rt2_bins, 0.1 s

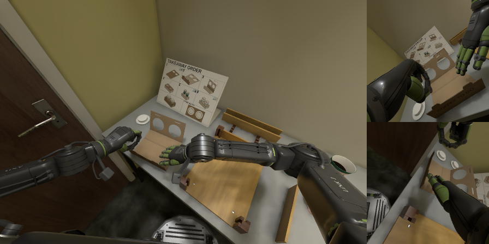R 331 38 876, -8 -13 -99, 54 83 -16, 30, tips 56 104 74, 27 144 96, 4 153 102, -18 145 97, -40 121 88. L 400 221 945, 41 -23 -88, -77 44 -47, 0, tips 18 -41 106, 19 -54 107, 7 -44 68, -10 -41 60, -22 -40 54. Base. Camera 101 8 1411, 68 5 -74, 8 -100 0

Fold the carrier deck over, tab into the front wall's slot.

0 130 126 121 126 130 133 176 128 128 128 128 128 128 128 128 128 128 128 128 128 128 128 134 124 129 131 135 131 255 128 128 128 128 128 128 128 128 129 128 128 129 128 128 128 128 128 128
